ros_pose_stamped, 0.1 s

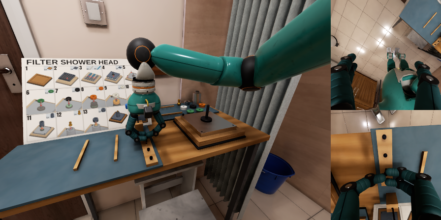R 402 -276 32, 1 2 -100, 54 84 2, 0, tips 0 -9 128, 12 8 130, -12 5 130. L 342 184 389, 0 0 -100, 0 -100 0, 126, tips 0 75 145, 12 -74 147, -12 -74 147. Base. Head -52 22. Camera 165 -73 251, 58 -73 -37, -78 -62 0
right_pose: {position: {x: 0.4023, y: -0.2762, z: 0.0324}, orientation: {x: 0.282, y: 0.959, z: 0.011, w: 0.003}}
right_gripper: {position: 0.0000}
right_thumb: {thumb_x: 0.0000, thumb_y: -0.0088, thumb_z: 0.1285}
right_index: {index_x: 0.0115, index_y: 0.0079, index_z: 0.1304}
right_middle: {middle_x: -0.0115, middle_y: 0.0047, middle_z: 0.1296}
left_pose: {position: {x: 0.3416, y: 0.1840, z: 0.3889}, orientation: {x: 1.000, y: 0.000, z: -0.002, w: 0.000}}
left_gripper: {position: 0.1261}
left_thumb: {thumb_x: 0.0000, thumb_y: 0.0751, thumb_z: 0.1454}
left_index: {index_x: 0.0115, index_y: -0.0740, index_z: 0.1466}
left_middle: {middle_x: -0.0115, middle_y: -0.0740, middle_z: 0.1466}
base: {forward: 0.0000, left: 0.0000, turn_left: 0.000}
head: {pan: -0.900, tilt: 0.383}

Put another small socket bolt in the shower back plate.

right_pose: {position: {x: 0.4011, y: -0.2796, z: 0.0484}, orientation: {x: 0.281, y: 0.960, z: 0.011, w: 0.002}}
right_thumb: {thumb_x: 0.0000, thumb_y: -0.0074, thumb_z: 0.1277}
right_index: {index_x: 0.0115, index_y: 0.0057, index_z: 0.1292}
right_middle: {middle_x: -0.0115, middle_y: 0.0046, middle_z: 0.1296}
left_pose: {position: {x: 0.3415, y: 0.1839, z: 0.3890}, orientation: {x: 1.000, y: 0.000, z: -0.002, w: 0.000}}
base: {forward: 0.0001, left: 0.0000, turn_left: 0.000}
